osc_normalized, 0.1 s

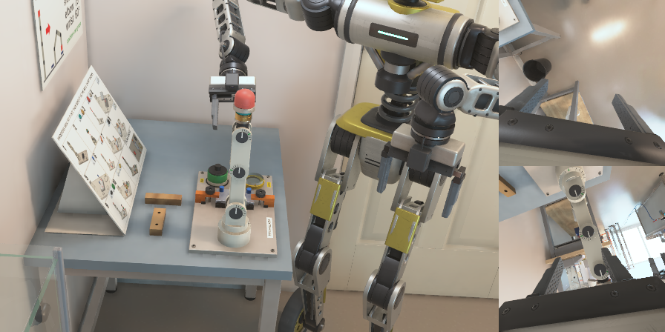R 387 -250 278, 70 48 -53, -52 85 9, 65. L 528 235 353, 0 0 -100, 0 100 0, 110. Base. Camera 1469 452 936, -74 -44 -51, -55 83 8

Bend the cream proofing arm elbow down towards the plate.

[0.039, 0.070, 0.005, -0.007, -0.062, 0.015, -0.22, 0.000, 0.000, 0.000, 0.000, 0.000, 0.000, -1.00, 0.000, 0.000, 0.000]
